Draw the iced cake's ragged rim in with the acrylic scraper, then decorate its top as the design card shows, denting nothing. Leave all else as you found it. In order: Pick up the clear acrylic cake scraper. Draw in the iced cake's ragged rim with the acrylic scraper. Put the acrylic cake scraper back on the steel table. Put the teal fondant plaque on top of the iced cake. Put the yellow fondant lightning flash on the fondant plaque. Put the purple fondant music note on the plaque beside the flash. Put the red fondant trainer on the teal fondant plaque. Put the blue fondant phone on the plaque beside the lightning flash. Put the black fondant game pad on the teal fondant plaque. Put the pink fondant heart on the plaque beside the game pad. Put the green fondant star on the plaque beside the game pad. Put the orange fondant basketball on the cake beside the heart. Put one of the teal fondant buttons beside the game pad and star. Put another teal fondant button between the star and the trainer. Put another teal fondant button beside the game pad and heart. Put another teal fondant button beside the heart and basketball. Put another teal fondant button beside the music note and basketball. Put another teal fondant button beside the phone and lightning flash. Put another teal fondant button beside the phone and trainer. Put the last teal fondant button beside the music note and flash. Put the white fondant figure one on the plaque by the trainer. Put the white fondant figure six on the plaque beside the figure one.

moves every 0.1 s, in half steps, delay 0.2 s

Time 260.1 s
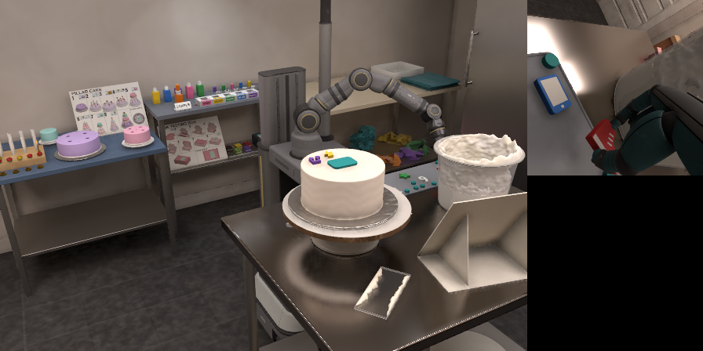C525 R676709704484598488561500421017t512519604i513559605m505537554e596628745

R454430515
R441410520
R429392522
R418384518500502500500
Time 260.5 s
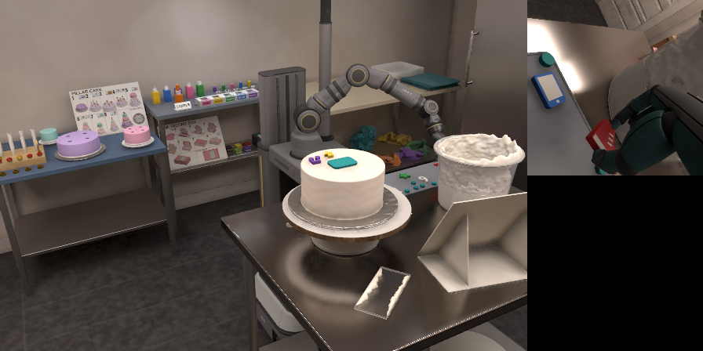C525 R672703706485598488561500421017t512519604i513559605m505537554e591622746

R408386500
R403394472
R402410438500502502500
R405428411
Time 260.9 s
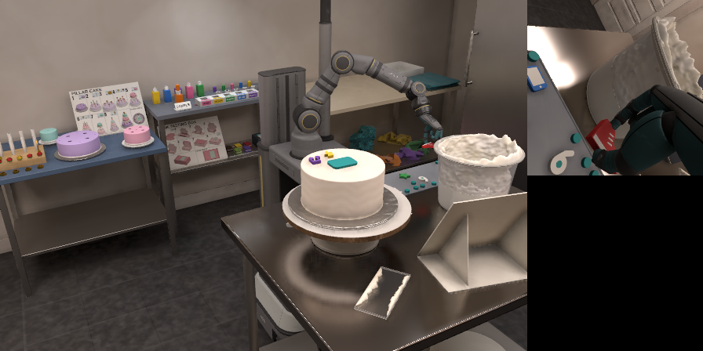C525 R658684709486598488560499420016t512519604i513559605m505537554e575609746

R408442394500504502500
R409448389
R409450387
R409450387
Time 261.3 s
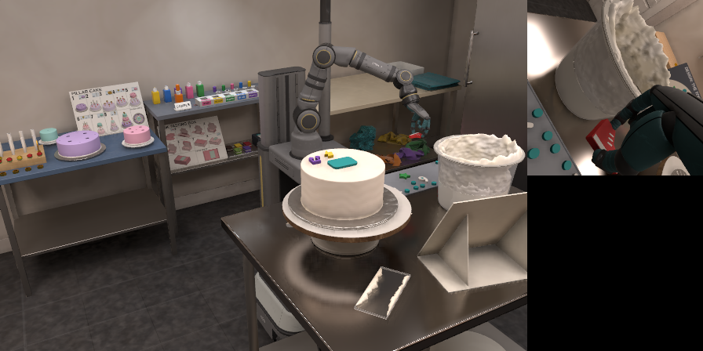C525 R642670696485598488560499420016t512519604i513559605m505537554e558602742

R408450386500502502500
R409450387
R409450387500502500500
R411450387500502500500t502510498m500501499
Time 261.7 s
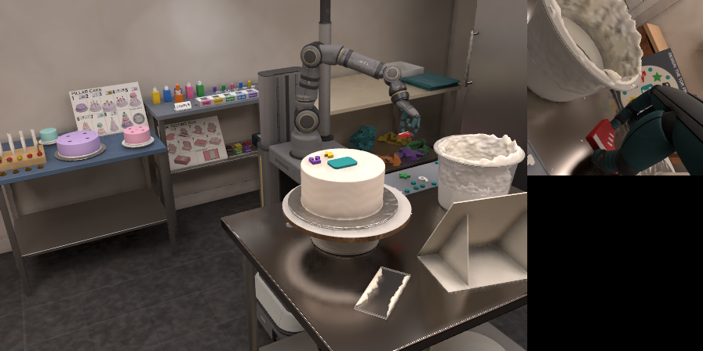C525 R626661677485598489559500419016t512519604i513559605m505537554e548600740

R411452387
R411454387
R408456386500502500500
R408460384
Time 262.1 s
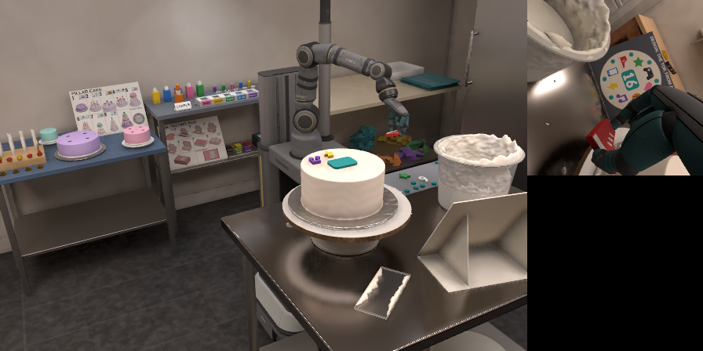C525 R610653657484598489558500418017t513519604i513559605m505538553e546600738

R408472384498502500500
R412484385
R418500392
R426514402e540528433
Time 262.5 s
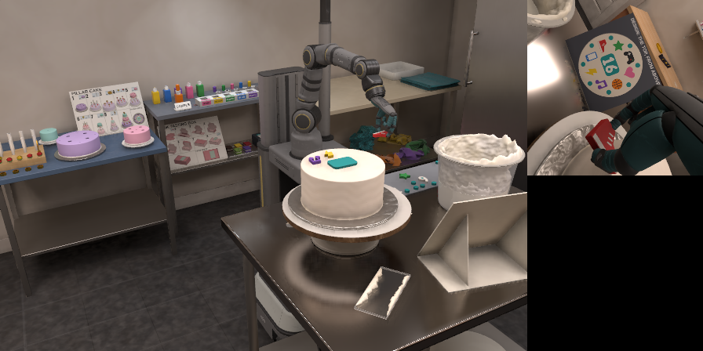C525 R593645637484598490557501418017t513519604i513559605m505538553e552602733

R442532424
R461544447
R478546472
R490540490
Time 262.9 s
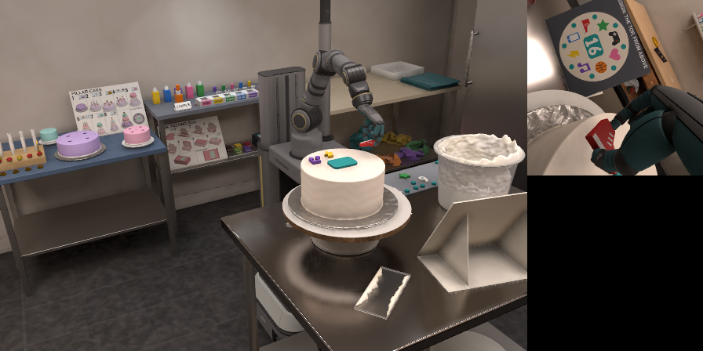C525 R580647620484598489557501418017t513519604i513559605m505538553e559606722

R498524498500502500500
hold
hold
hold
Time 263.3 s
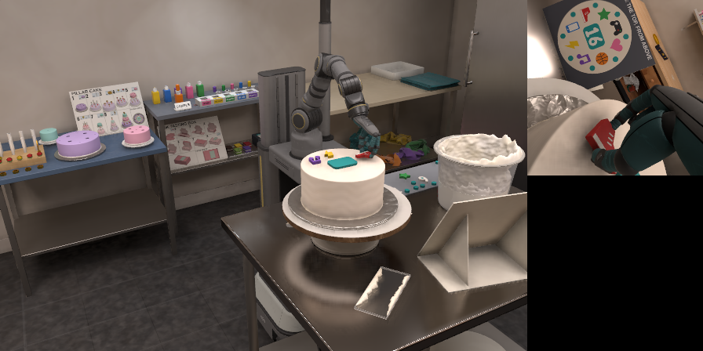C525 R577654616484598489557500418017t513519604i513559605m505538553e559607719

Rt501507499i501493499
Rt500502500i500498500
Rt500499500i500501500
Rt500499500i500501500
Rt500498500i500502500
Rt500498500i500502500
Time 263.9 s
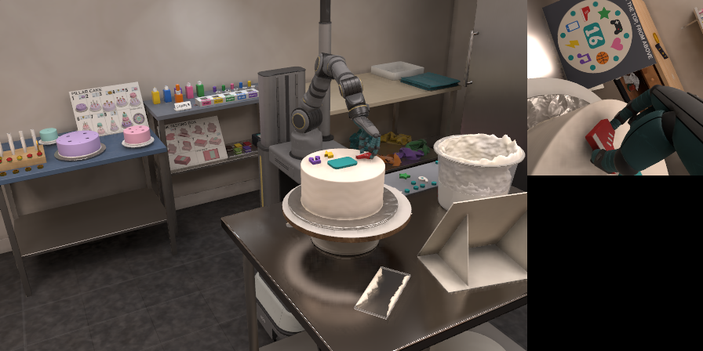C525 R577655616484598489556500417018t513518604i513561605m505538553e560607719

hold
Rt500498500m500499503
R500498500t500498500i500501500m500499506
R500482500i500501500m500498506
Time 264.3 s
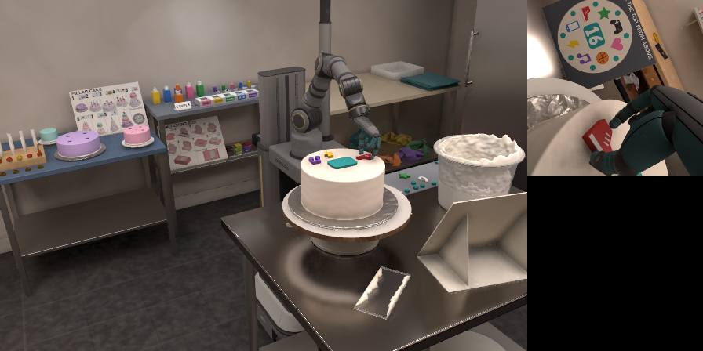C525 R577655616484598489556500417022t513516604i513563605m505538553e560607719

R500464508500498500500m500499506
R503450534500490500500t500499500i500501500m500500504
R507448568500480498500
R513462608500466500500m500501502
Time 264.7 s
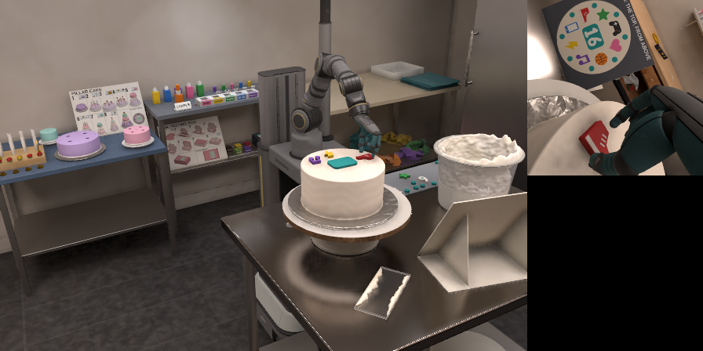C525 R578652617484598489556500417023t513515604i513564605m505536559e559607719

R520480633500454500500m500500501
R538504641502444500500
R557522634502442500500
R582542614502440502500
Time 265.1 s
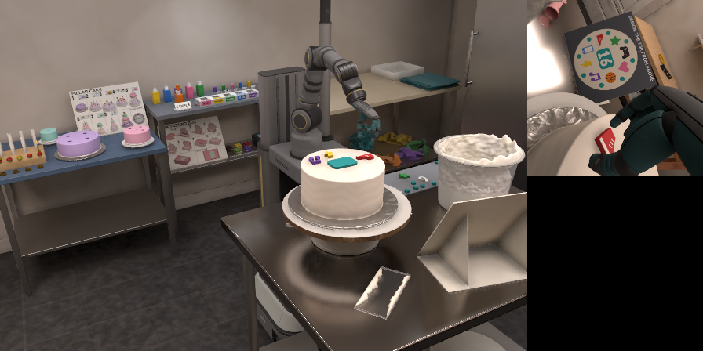C525 R580645632486598486570500428024t513514604i513564605m505537562e549601732

R600556595502440502500
R613566580502440502500
R618570573502440500500
R618570571502440500500
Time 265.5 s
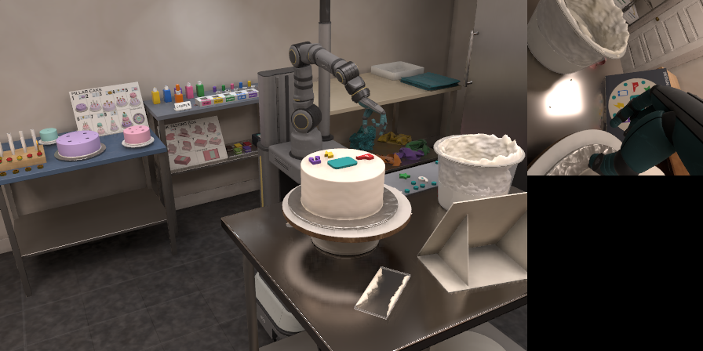C525 R593651654491598482591500457024t513514604i513564605m505536562e538600741

R617570569502440500500
R617570569502440500500
R617570567502440498500
R617570569502440498500
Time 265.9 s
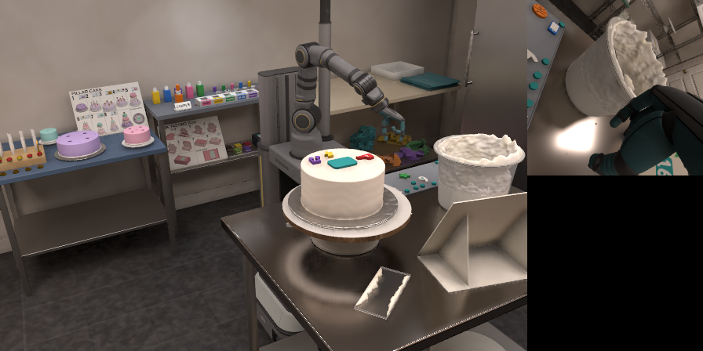C525 R614663666498598480600501493024t513514604i513564605m505536562e545600738

R617570567500442498500
R617570567500450498500e594536480
R617570567500460498500
R619570568502476498500
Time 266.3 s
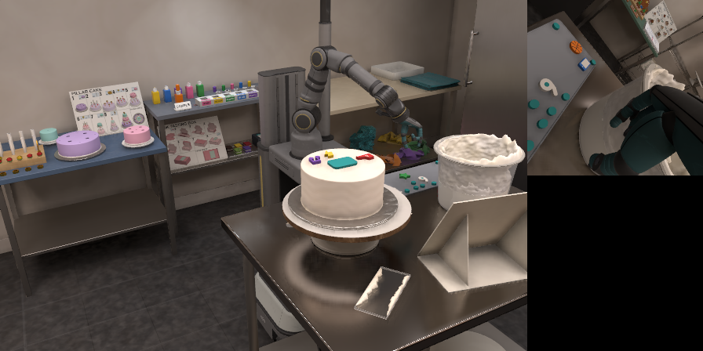C525 R635675678505598481596501529024t513514604i513564605m505536562e560603733

R619570568502488498500
R619570568
R617570567
R615566567
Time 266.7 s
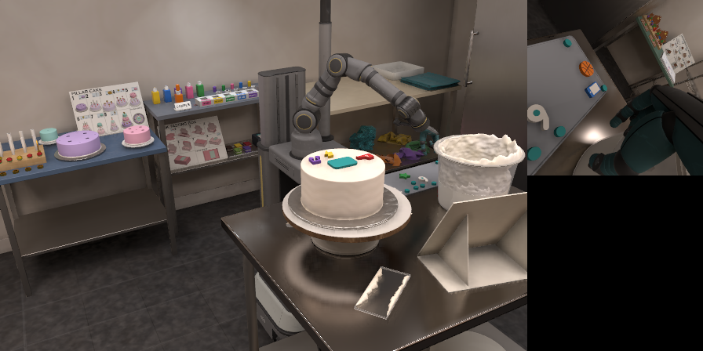C525 R656688690508598483589500546024t513514604i513564605m505536562e575611731

R610564562
R599556556e569570517
R585550547
R567538538
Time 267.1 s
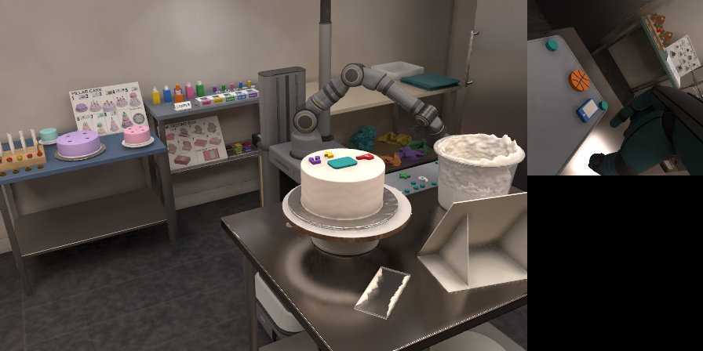C525 R677700702508598483588500547024t513514604i513564605m505536562e589622731

R550530527
R530516517
hold
hold
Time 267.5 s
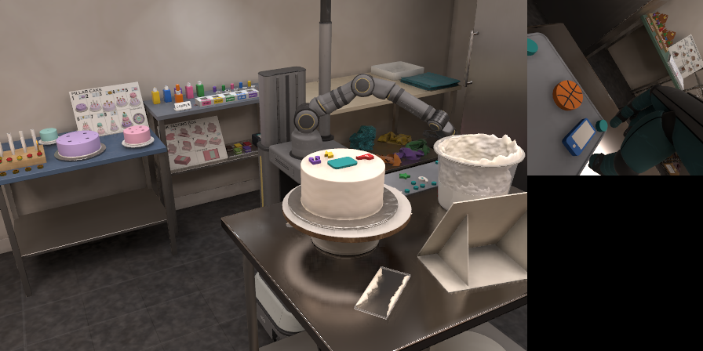C525 R690707710508598483589500547024t513514604i513564605m505536562e598632734

R500500498500500500500
hold
hold
R498518498t500497500i500503500
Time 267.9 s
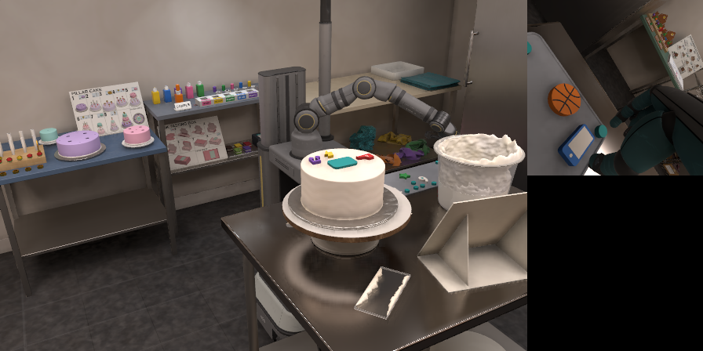C525 R692708711509598483589500546024t513514604i513564605m505536562e599634734

R498538498t500491500i500509500
R498552498
R500550498
R498540500
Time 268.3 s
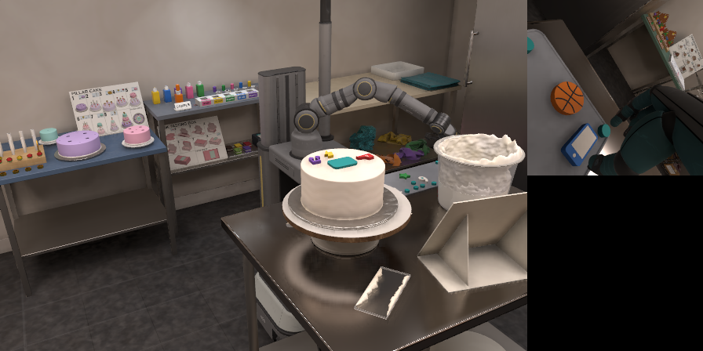C525 R692711711509598483589500546028t513511604i513568605m505536562e599635734

R498528498
R498514498
hold
hold
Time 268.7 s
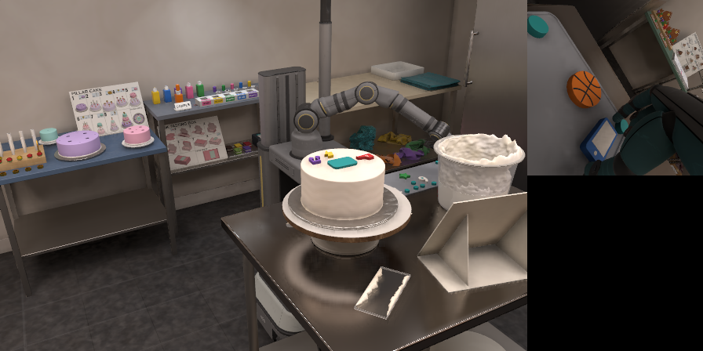C525 R692719711509598483589500546037t513505604i513573605m505536562e601639732

hold
Rt500506500i500495500
hold
Rt500506500i500495500
Rt500505500i500495500
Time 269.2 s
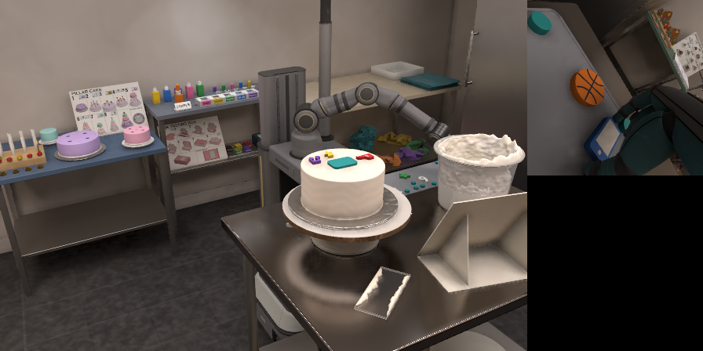C525 R692720711509598483589500546034t513508604i513571605m505536562e601639732

Ri500495500
Rt500500501i500499500
Rt500504500i500495500m500500499
Rt501509499i501491499m500500497
Rt501511499i501490499
Rt501512498i501488498m500500497
Rm500500497
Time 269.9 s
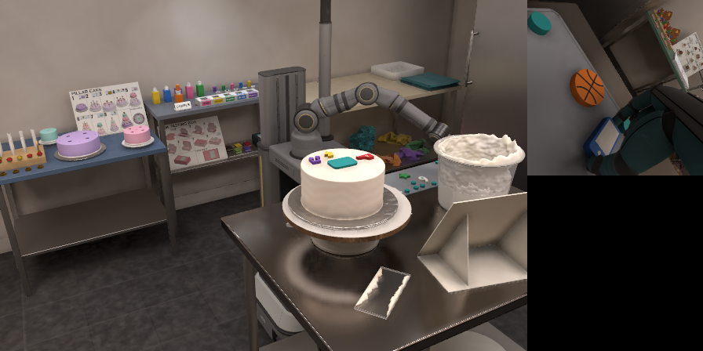C525 R692720711509598483589500546027t513512605i513566605m505537560e601639732

hold
R498494498m500500497
R498486498
R498474498
R500464500m500500498
R498454500
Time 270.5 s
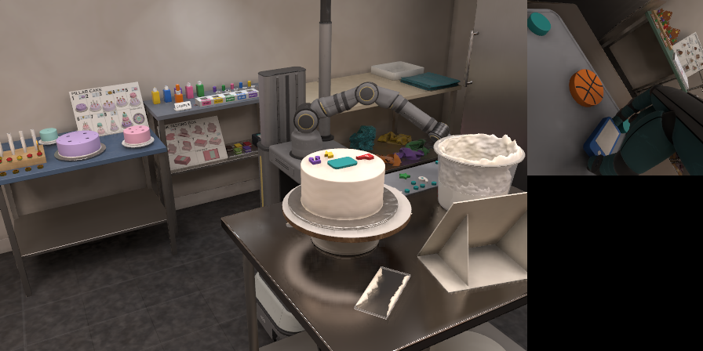C525 R692719711509598483589500546027t513512604i513566605m505537556e601639732

R498446500
R498452498m500501498
R498470498
hold
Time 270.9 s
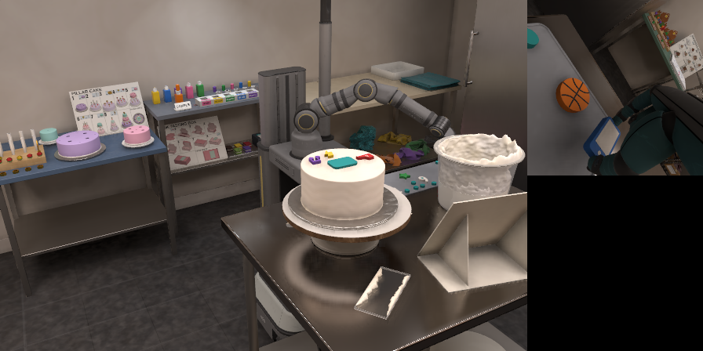C525 R692712711509598483589500546027t513512604i513566605m505537554e599635733

hold
R500498498
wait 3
R480488490
R459476477e478464500
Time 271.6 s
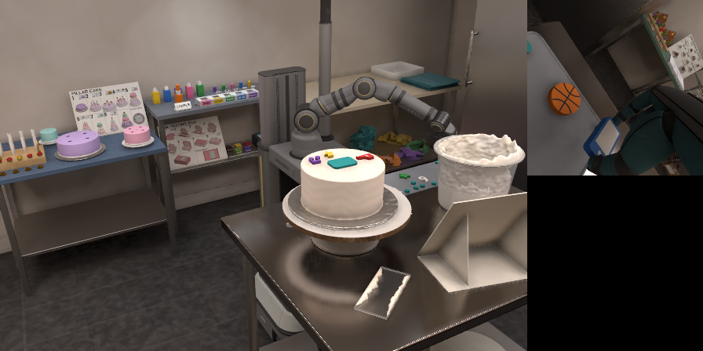C525 R692708711509598483589500546027t513512604i513566605m505538552e598634733

R431458461e460440496
R412448448e447432492
R396438439e434426486
R385432433e426428488
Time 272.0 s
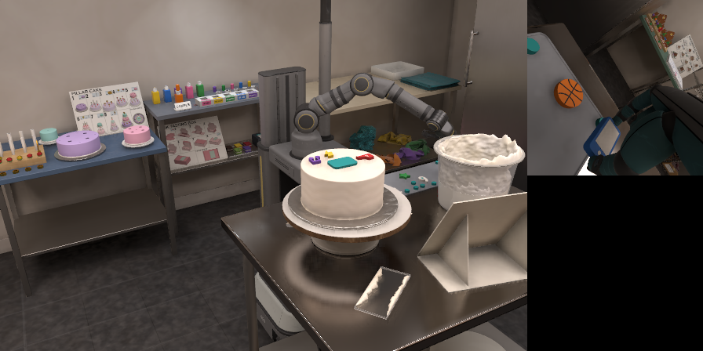C525 R686705708509598483589500546027t513512604i513566605m505538552e595629733

R380430430e423434491
R378428428
R378430428500504502500
R378428428500510502500
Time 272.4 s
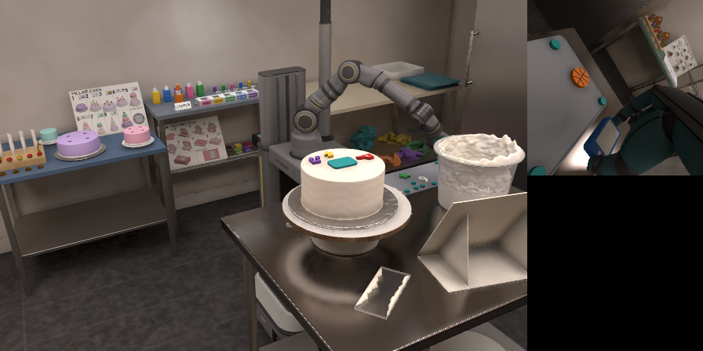C525 R667694697510598483589499546027t513512604i513566605m505538552e582616731

R378430428500528502500
R378428430500544502500
R378428430500558502500
R380428428500564502500
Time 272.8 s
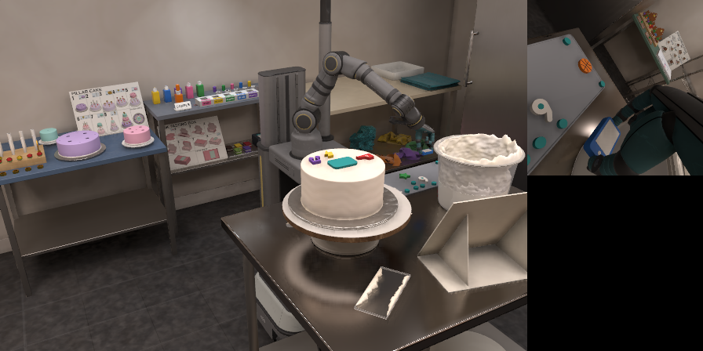C525 R646682685508598482591500541027t513512604i513566605m505538552e568607731

R380430428500566502500
R380430428500566500500
R380428428500568500500
R379428426500568500500
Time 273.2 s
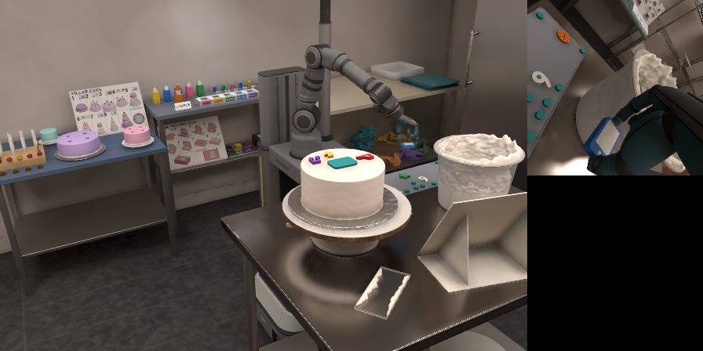C525 R625669673501598481600500506027t513512604i513566605m505538552e551601736

R381428425500568502500
R381430425500566502500
R381434423500568502500
R382440417500568502500
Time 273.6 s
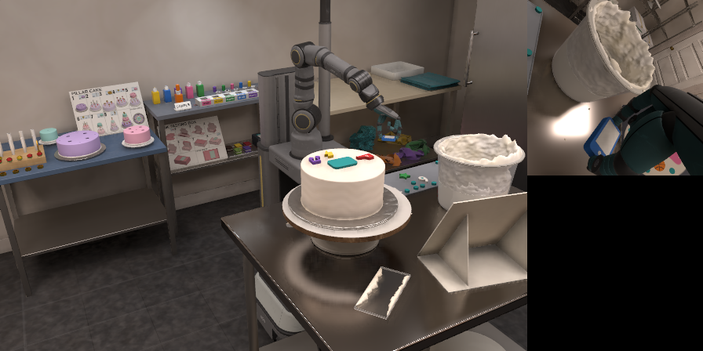C525 R604657661494598482594499466027t513512604i513566605m505538552e539600740

R383454405500568502500
R390470395500566500500
R402492393498558500500
R415510400498546500500
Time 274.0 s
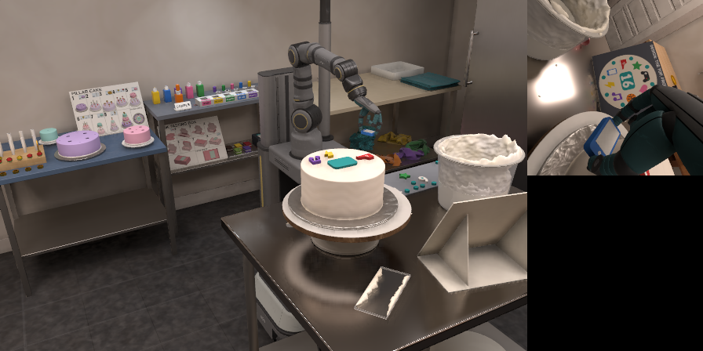C525 R583647647487598486573500432027t513512604i513566605m505538552e538600741

R436530421498530502500
R454544442498516502500
R473546469498508502500
R489540484
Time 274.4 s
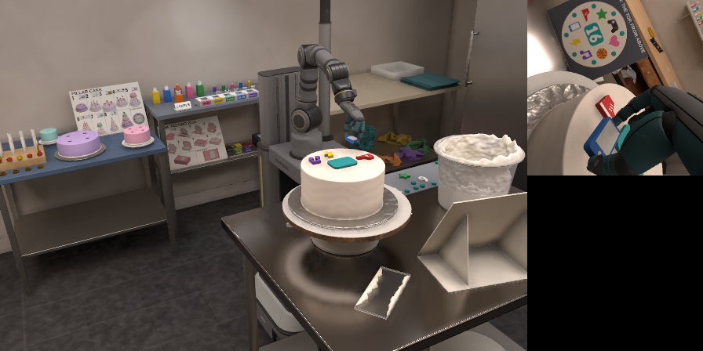C525 R567647631484598491550500414027t513512604i513566605m505538552e546601733

R497524496
R500512498
hold
hold
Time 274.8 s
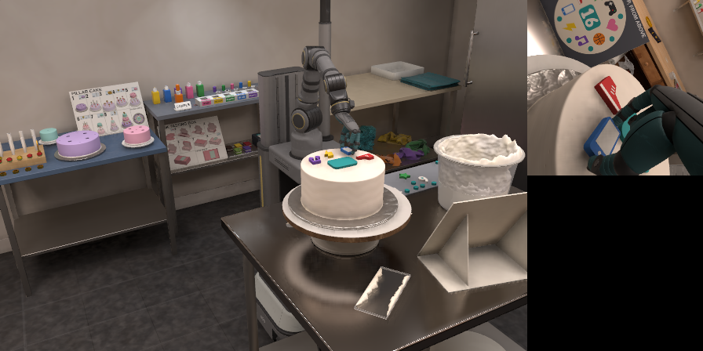C525 R564655627483598491547500412027t513512604i513566605m505538552e548602730

hold
hold
R500500500t500512499
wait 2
Rt500506499i500494499
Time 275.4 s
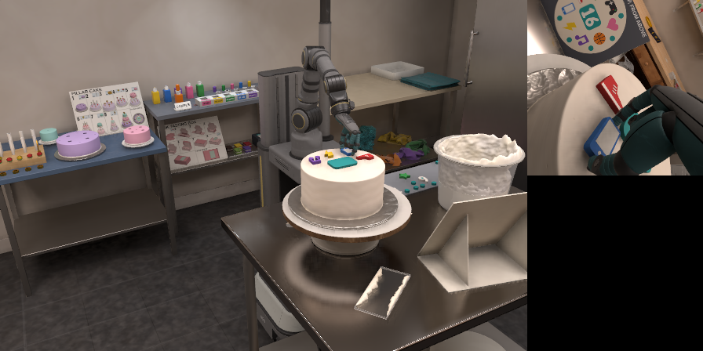C525 R564655627483598491547500412027t513512604i513566605m505538552e548602730

Rt501500500i500500501
Rt500499500i500501500
Rt500499500i500501500
Rt500498500i500502500
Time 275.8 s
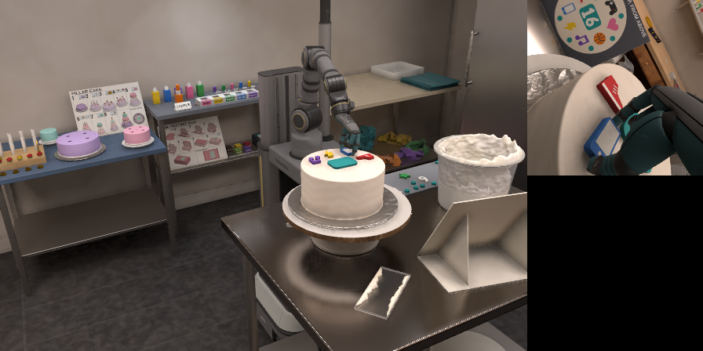C525 R564655627483598491547500412029t513511605i512567606m505538552e548602730

Rt500497500i500503500
Rt500496500i500504500
Rt500497500m500499504
Rt500499500i500501500m500500505
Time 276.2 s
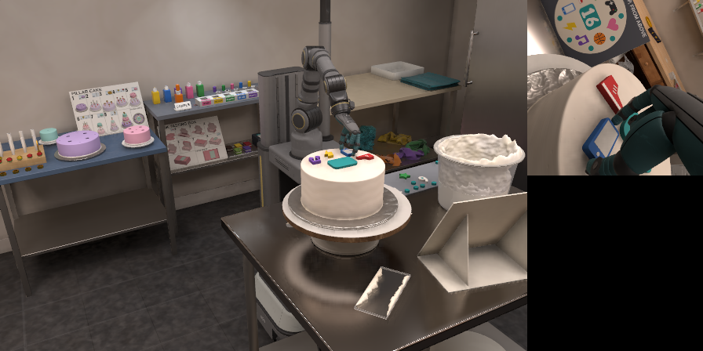C525 R564655627483598491547500412033t512509605i513570605m505538552e548602730

Rm500500506
R500492500m500500505
R502474500m500500504
R514454511m500500503
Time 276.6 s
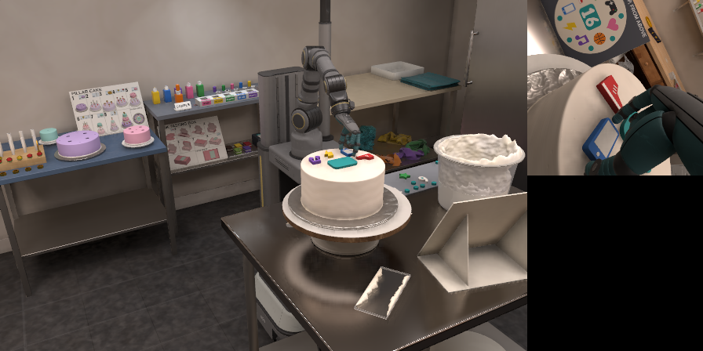C525 R564655627483598491547500412035t512507605i513571605m505537558e548602730

R536440530498498502500m500500502
R564444555497494507500
R589456578494492511500
R601486590492490514500
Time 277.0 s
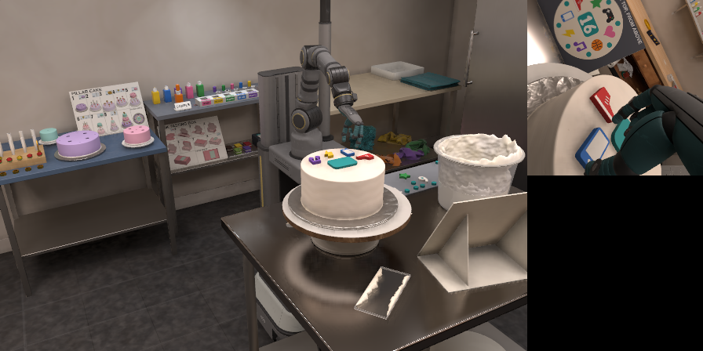C525 R568647630482598490548500412035t512507605i513571605m505537562e547601732

R602524596492490514500
R590566586492488514500
R572602576491488514500
R555626563491488514500
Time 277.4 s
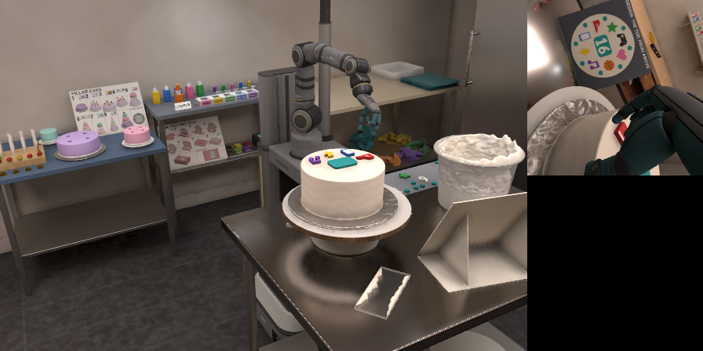C525 R585646646475596484553500415035t512507605i513571605m505537562e541600740

R546636558491490514500
R541640555492490512500
R541640555490488512500
R541638555490488512500
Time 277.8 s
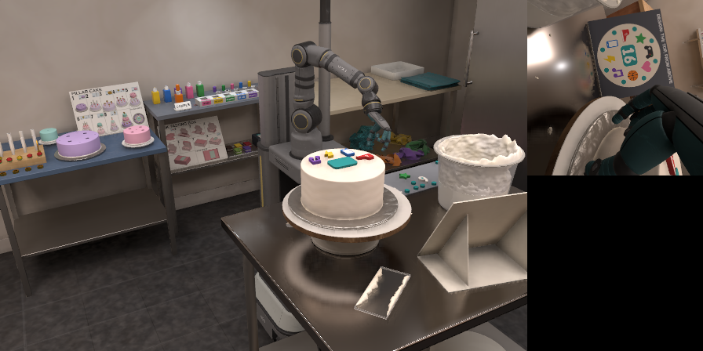C525 R595668657468592477559500419035t512507605i513571605m505537562e540600742

R541632553490488512500
R538622548492490510500
R530608541493492507500e583520478
R525588534493494507500
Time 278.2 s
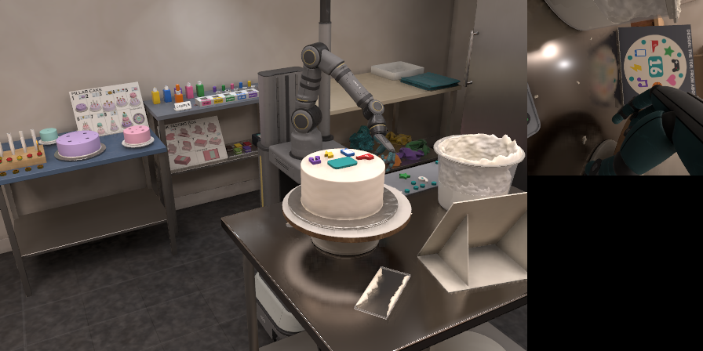C525 R602692666463587469564500423035t512507605i513571605m505537562e550601738

R521568526495494505500
R514546518496496503500
R506524509498498500500
hold
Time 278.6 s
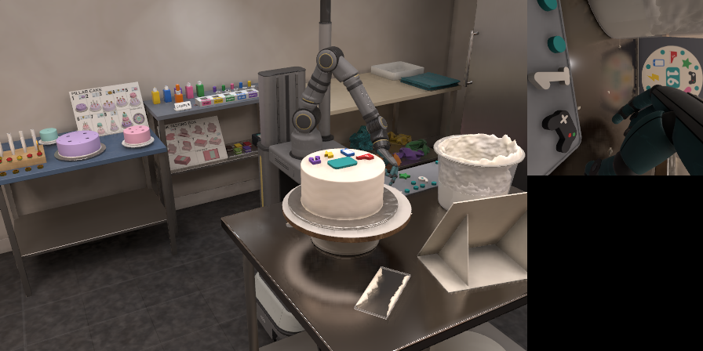C525 R607707672460584464567500426035t512507605i513571605m505537562e564604734

hold
hold
R500518498t500502500i500498500
R498538498t500505500i500495500
R498554498
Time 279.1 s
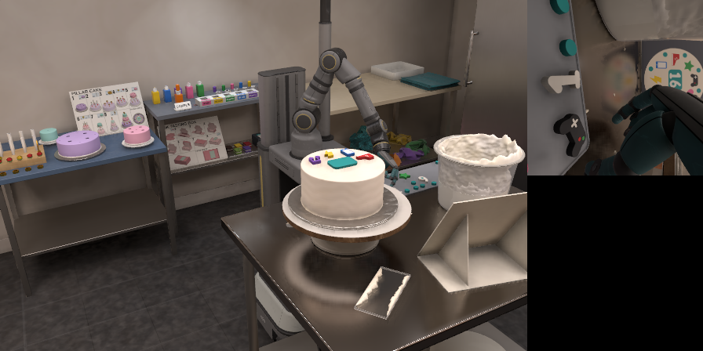C525 R607709673460584463568500427035t512507605i513571605m505537562e567606734

R498552498500502500500t500504500i500495500
R500540498t501500500i500499500
R500528498t501508499i501491499
Rt500501500i500499500
